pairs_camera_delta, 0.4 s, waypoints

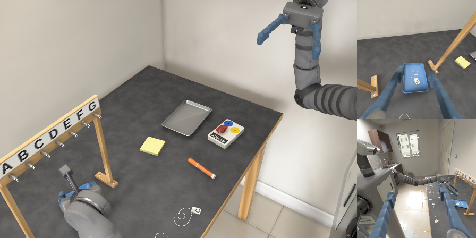R 274 -185 811, -46 70 -55, -89 -33 32, 124. L -288 209 933, -37 2 93, 88 -31 36, 71. Camera 914, 0 -76 -65

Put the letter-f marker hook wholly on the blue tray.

R: position x=+0 y=+0 z=+0 | L: position x=+1 y=-2 z=-4 rotation rx=+0.2 ry=+0.4 rz=+0.0
